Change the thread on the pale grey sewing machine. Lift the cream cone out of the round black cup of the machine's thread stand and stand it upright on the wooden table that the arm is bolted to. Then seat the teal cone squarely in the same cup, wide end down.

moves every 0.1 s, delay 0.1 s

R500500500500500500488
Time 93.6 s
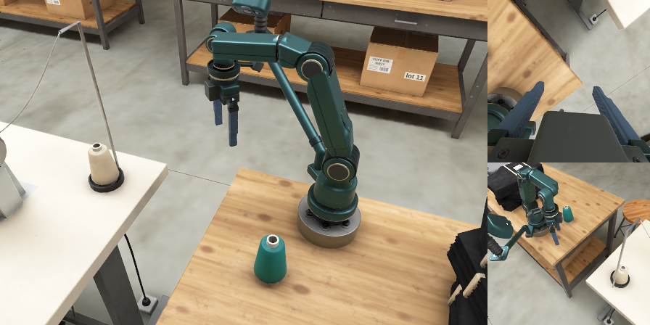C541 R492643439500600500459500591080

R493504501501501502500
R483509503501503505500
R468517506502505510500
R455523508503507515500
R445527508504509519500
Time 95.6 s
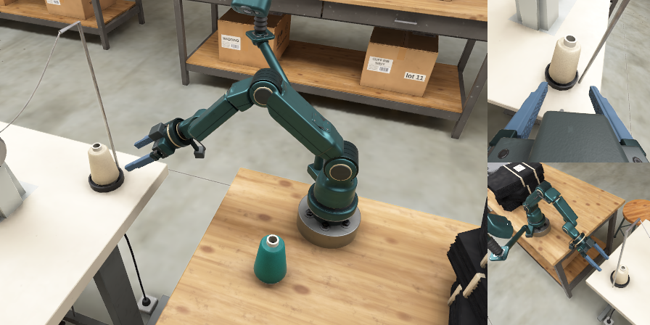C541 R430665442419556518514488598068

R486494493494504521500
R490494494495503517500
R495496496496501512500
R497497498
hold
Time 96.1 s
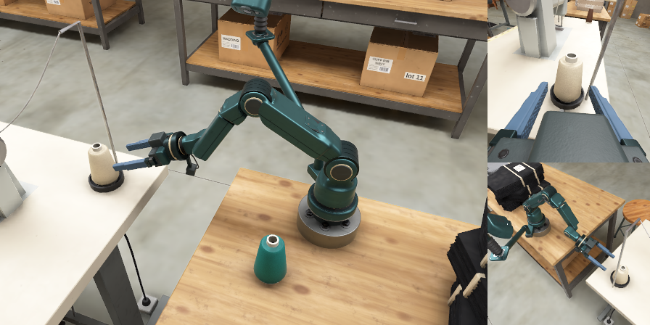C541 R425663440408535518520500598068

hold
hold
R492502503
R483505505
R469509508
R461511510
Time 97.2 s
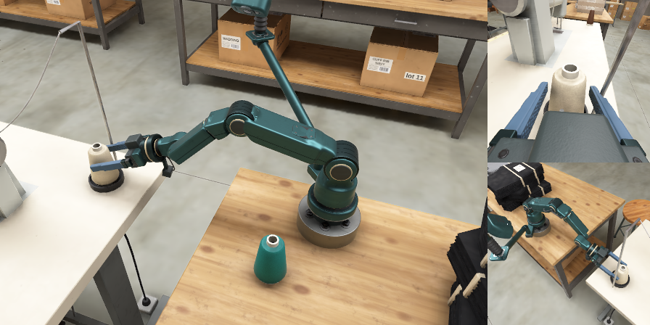C541 R408667444408534518520500598068

R493502501
hold
R499500500
hold
R500500500500501500460
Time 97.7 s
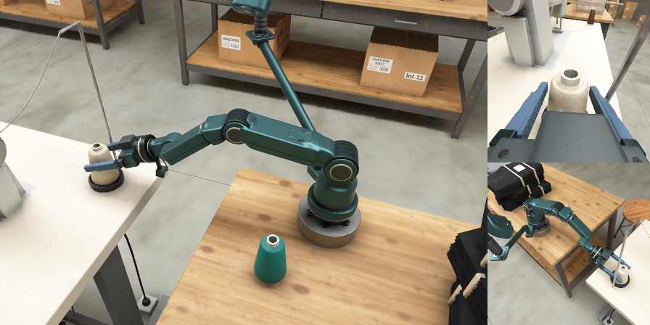C541 R405668445408534518519500598068

R500500500500501500460
R500500500500500500460
R500500500500500500490
R500498500500500500490
R500489500500500500490
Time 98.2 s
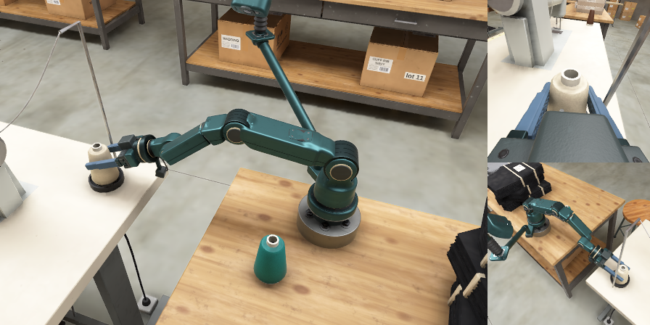C541 R405668445408534519520500598053

R500478500
R500468500
R500466500
R500475500
R500486500
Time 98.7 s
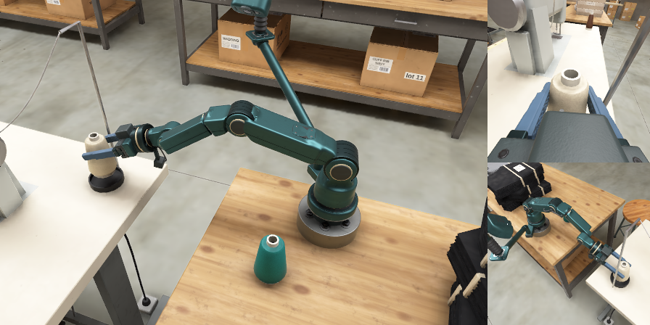C541 R405658445408535519520500598053

hold
hold
hold
R506499492500496500500
R512499483500492500500
R521499470500485500500
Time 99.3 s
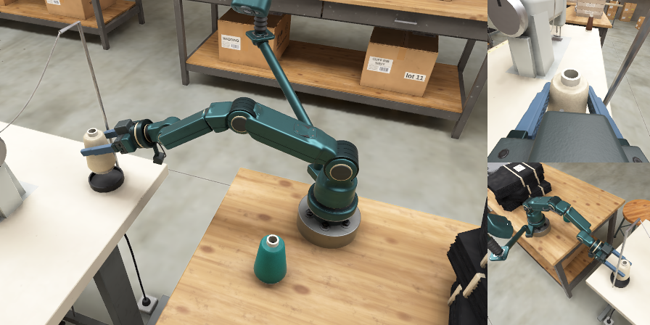C541 R405656444408534518519500598053

R528500459500480500500
R534500451500477500500
R536501447499476500500
R537500447499475500500
R538500448499475500500
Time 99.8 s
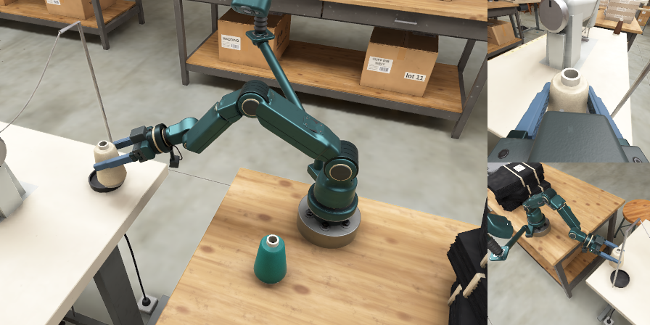C541 R416656429406534495494499600053

R538500449500475500500
R539500449500475500500
R539500449500475500500
R539500449500475500500
R539499450500475500500
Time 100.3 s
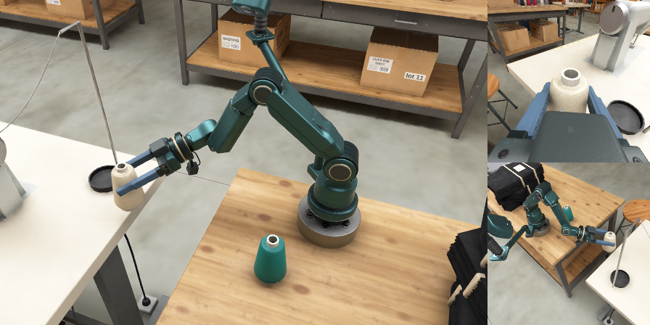C541 R432656407414534463460500592053

R539499450500475500500
R540499450500475500500
R540500450500475501500
R541500451500475501500
R541500452500475501500
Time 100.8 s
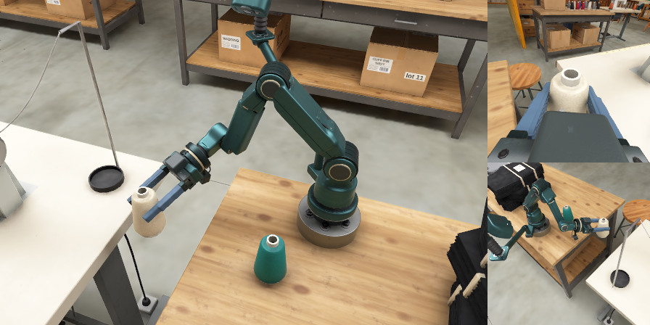C541 R450656384434534433429500570053

R541499452500475500500
R541500452500475500500
R541500453500475500500
R542500453500475500500
R542501453500475500500
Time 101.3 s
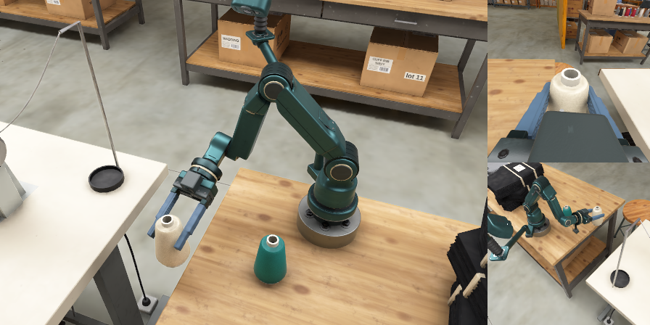C541 R465656367458534416410500545053

R542504454500476500500
R541512456500477500500
R538521460499478500500
R528528471500484500500
R517531483500490500500
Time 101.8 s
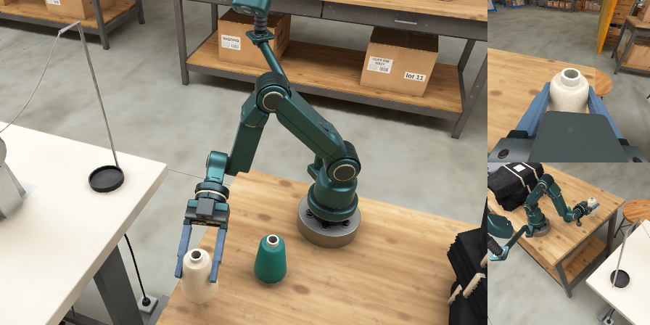C541 R482660348489534407401500512053

R507527493
R503521497
R501513499
R500506500
hold
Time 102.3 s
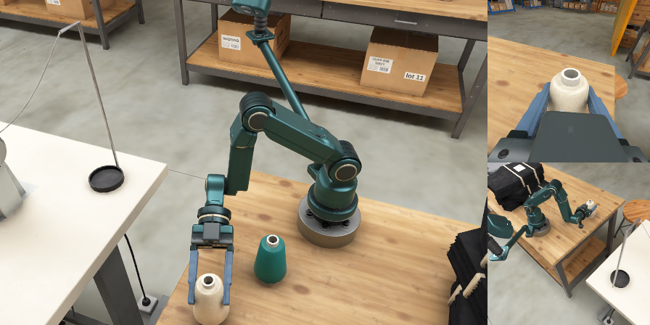C541 R486669343497534406400500503053

hold
R499504500500500500525
hold
R499503500
R500500500
R500499502
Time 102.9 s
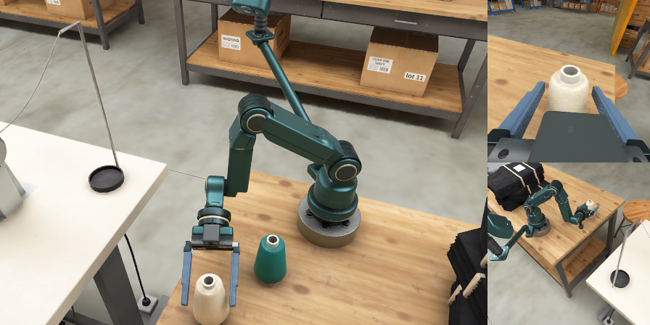C541 R486670343497534406400500503078

R501497511
R501494523
R502489540500499500500
R504487553500497500500
R509488561500492500500
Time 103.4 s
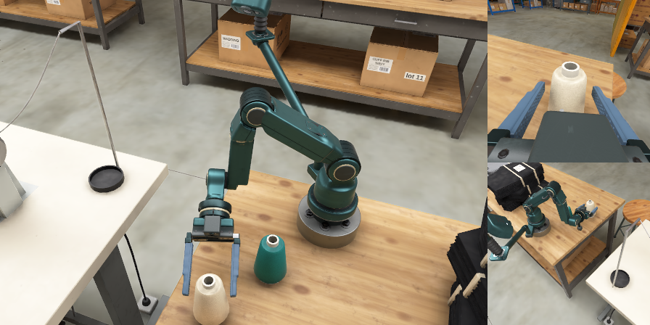C541 R486668351497534406400500503078

R516491564500487500500
R524494563501481499500
R531497559501478499500
R540499550501476499500
R547500540500476499500
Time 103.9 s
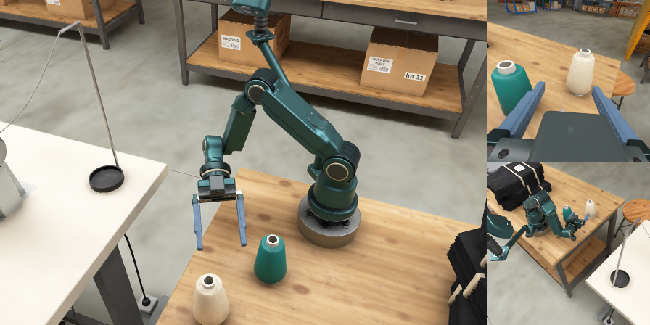C541 R493665374514534407401499485078

R547499526500479500500
R542499514500484500500
R528499506500490500500
R515500502
hold
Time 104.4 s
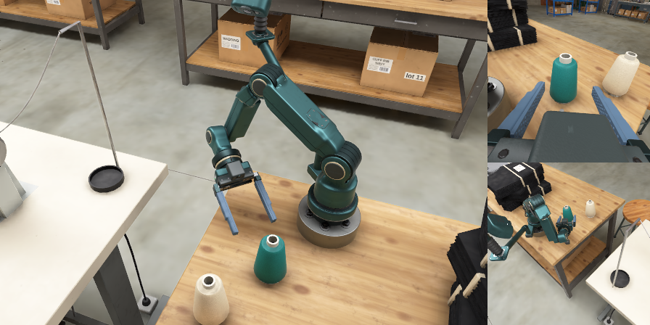C541 R510664385537534414408500460078

R502500500
hold
hold
R504502492
R507505484
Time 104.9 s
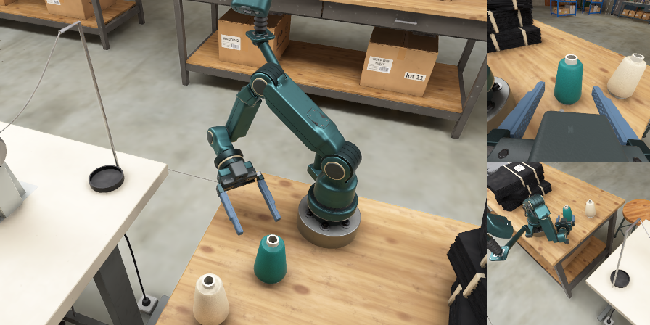C541 R511664385539534414409500459078

R513508472
R516510464
R517510464
R515508469
R512507476
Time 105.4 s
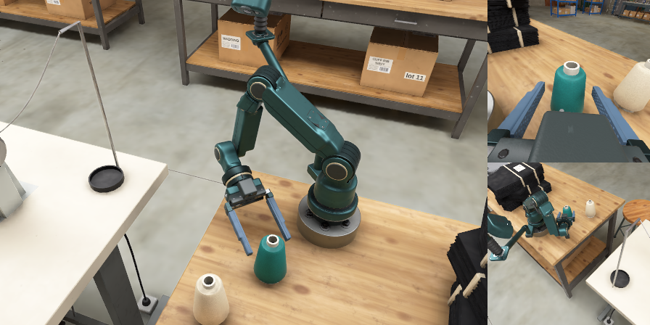C541 R517668373539534414409500458078

R509505481
R506503488
hold
hold
hold
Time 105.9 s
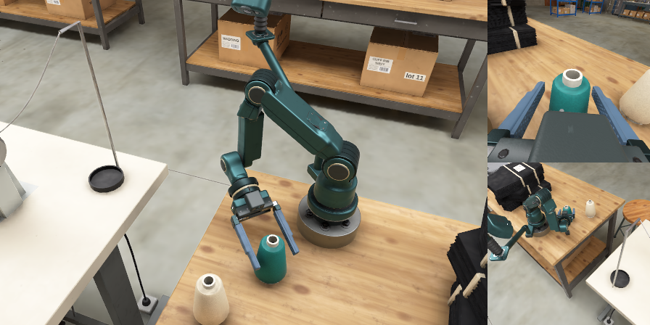C541 R520669367539534414409500459078

hold
R500500500500500500460
R500500500500500500460
R500500500500500500460
R500501501501500500490
R500498501501500500490
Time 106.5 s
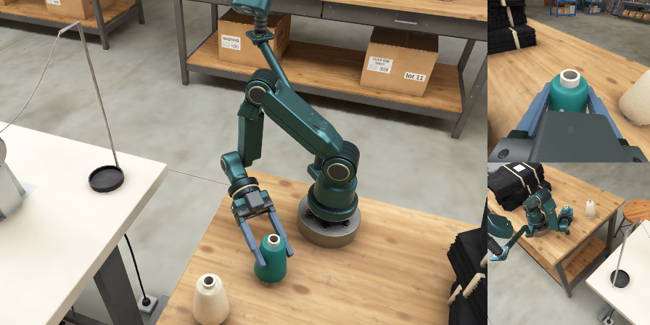C541 R520669366539534414409500459052

R500492501501500500490
R500482500
R500471500
R500468500
R500470500
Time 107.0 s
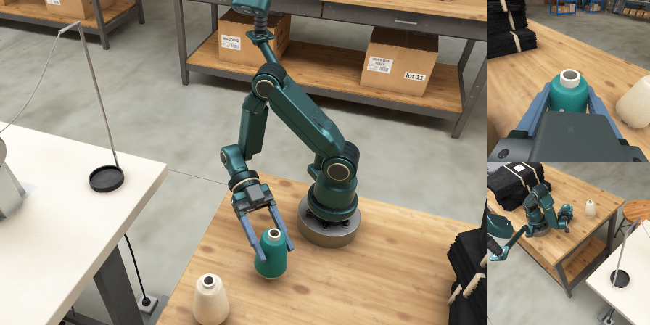C541 R519663367539535415409500459052

R501478500
hold
R500494500
hold
hold
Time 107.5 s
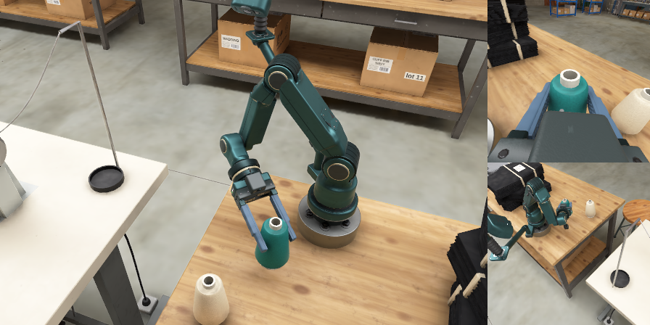C541 R520656367539534414409500459052

R500500500
R498500501
R490500505500504500500
R479500511500509500500
R466500519500516500500
R455500525500521500500
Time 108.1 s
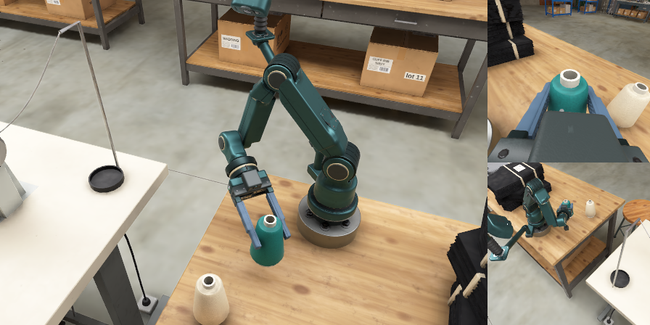C541 R516656369534534412407500464052

R448500530500524500500
R444500532500525500500
R443500533500525500500
R443500533500526500500
R444500533500526500500
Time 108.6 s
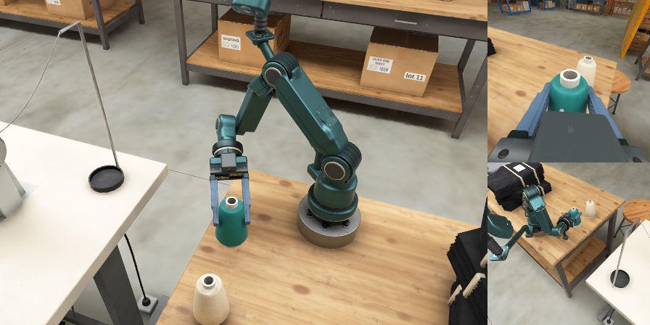C541 R494656381503534406400500497052

R445500533500526500500
R446499533500526500500
R447499533500526500500
R448500533500526500500
R449500532500526500500
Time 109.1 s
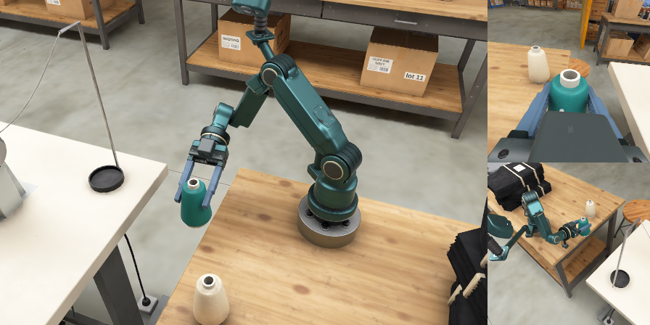C541 R472656395470534411405500532052

R450500532500526500500
R452500531500527500500
R453500531500526500500
R454500531500526500500
R455500531500526500500
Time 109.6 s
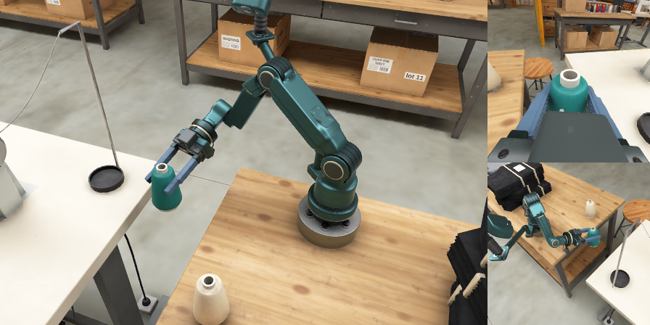C541 R452656408440534428423500564052

R456500530501526500500
R458500530500527500500
R459500530500526500500
R460500530500526500500
R460500530501526500500
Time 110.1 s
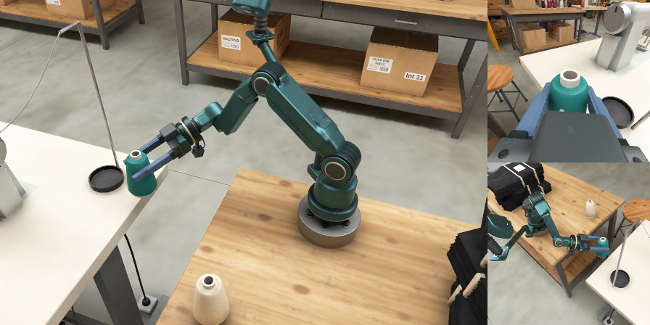C541 R434656421418534454452500588052

R461499530501526500500
R461499530500526500500
R462500530500526500500
R463501530500526500500
R463503530500526500500
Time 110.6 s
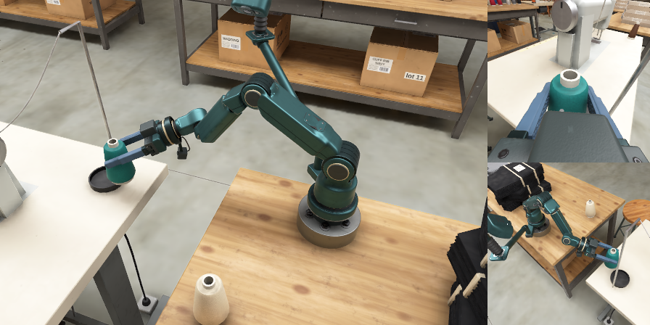C541 R417656435406534491490500599052

R465505528500525499500
R470511523500522499500
R478515516500517499500
R487513508
R493508502499504500500
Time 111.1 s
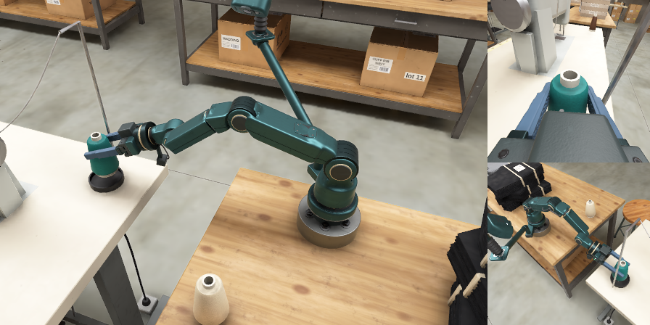C541 R406659445408534517518500598052

hold
hold
R500499499
hold
hold
R500509499
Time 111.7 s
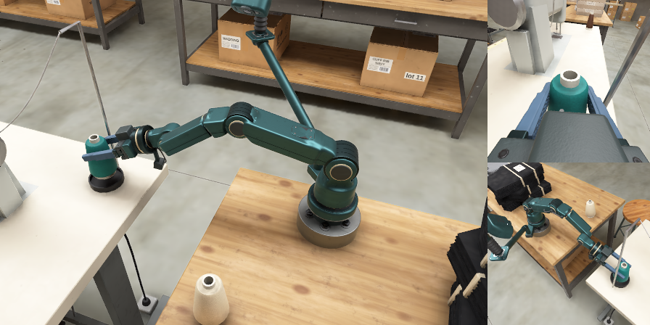C541 R405661445408534518520500598052

R500518499
R500522499
R500519499
R500512499
hold
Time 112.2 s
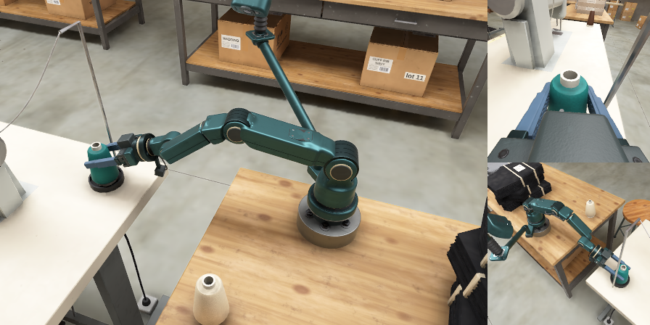C541 R405667444408534518520500598052

hold
hold
R500503500500500499516
hold
hold
hold
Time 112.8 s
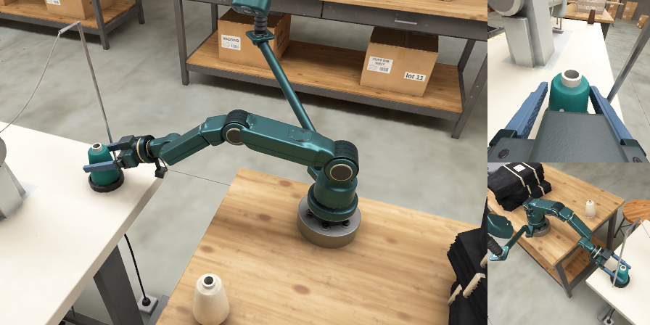C541 R405668444408534518520500598068

R502500500
R508497499
R518494497
R530490494
R539487492
R546485490
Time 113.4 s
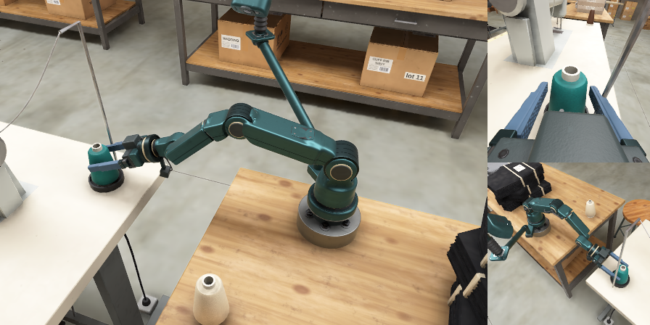C541 R409667443408534518520500598068

R551483490
R548485491
R540487493
R526492495
hold
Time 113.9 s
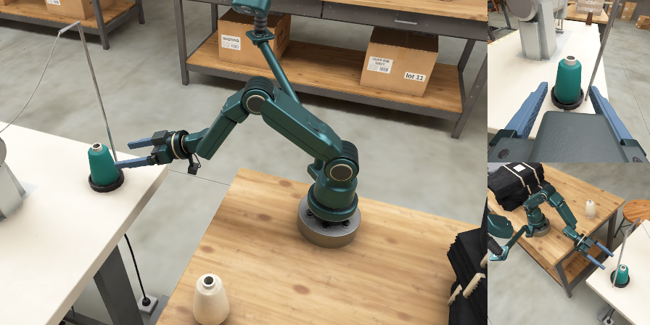C541 R428660439408534518520500598068

R505498499
hold
hold
hold
hold
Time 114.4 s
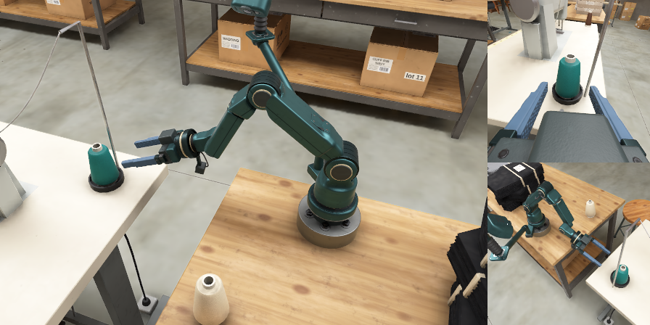C541 R432659439408534518520500598068

hold
hold
hold
hold
hold
